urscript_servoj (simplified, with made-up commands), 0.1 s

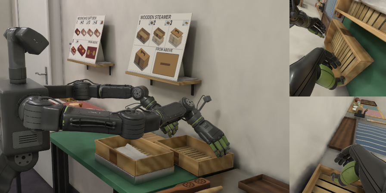R joints 83 33 -78 54 -144 81 -59, 716 -401 100, 50 3 -87, 4 -100 -1, 30, tips 15 24 125, 21 69 125, 4 69 125, -13 70 121, -28 72 109. L joints 86 3 -84 54 88 -46 -50, 653 -106 100, 50 2 -87, -3 100 0, 30, tips 15 -24 124, 21 -69 125, 4 -69 126, -13 -70 121, -28 -72 109. Torso joints 379. Base. Camera -267 -1506 597, 49 85 -19, 87 -50 0
right: servoj([1.4460, 0.5725, -1.3583, 0.9378, -2.5220, 1.4100, -1.0340])
right: rq_move(175)
right: set_thumb([0.015, 0.024, 0.125])
right: set_index([0.021, 0.069, 0.125])
right: set_middle([0.004, 0.069, 0.125])
right: set_ring([-0.013, 0.070, 0.121])
right: set_little([-0.028, 0.072, 0.109])
left: servoj([1.5083, 0.0573, -1.4702, 0.9382, 1.5437, -0.7982, -0.8713])
left: rq_move(175)
left: set_thumb([0.015, -0.024, 0.124])
left: set_index([0.021, -0.069, 0.125])
left: set_middle([0.004, -0.069, 0.126])
left: set_ring([-0.013, -0.070, 0.121])
left: set_little([-0.028, -0.072, 0.109])
set_torso([0.379])
set_base([0.000, 0.000, 0.0000])

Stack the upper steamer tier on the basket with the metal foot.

right: servoj([1.4508, 0.5682, -1.3613, 0.9543, -2.5271, 1.4280, -1.0238])
right: rq_move(176)
right: set_index([0.021, 0.070, 0.125])
left: servoj([1.5084, 0.0819, -1.4694, 0.9666, 1.5419, -0.7953, -0.8654])
left: set_index([0.021, -0.070, 0.125])
left: set_little([-0.028, -0.071, 0.109])
set_base([0.000, -0.003, -0.0007])
